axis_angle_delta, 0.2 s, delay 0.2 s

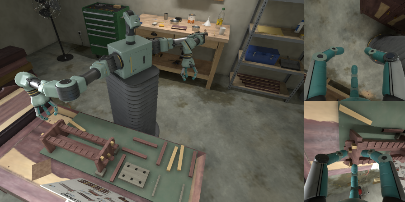R 23 -643 219, 27 5 -96, 96 3 28, 43, tips 0 -29 147, 25 14 147, -26 15 147. L 385 238 274, 26 -5 -97, -14 -99 2, 59, tips 0 37 146, 33 -19 147, -33 -19 147. Base. Camera 934 -697 969, -52 53 -67, 70 72 3

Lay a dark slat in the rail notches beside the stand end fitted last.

right position: 0.4 -0.4 1.2; rotation: 0.11 0.20 -0.97 46.9; gripper: 4.4; thumb: 0.0 0.0 0.0; index: 0.0 0.0 0.0; middle: 0.0 -0.1 0.0
left position: 0.0 0.0 0.0; rotation: -0.46 -0.89 0.00 0.1; gripper: 6.0; thumb: 0.0 0.0 0.0; index: 0.0 0.0 0.0; middle: 0.0 0.0 0.0
base: 0.0 0.0 0.0
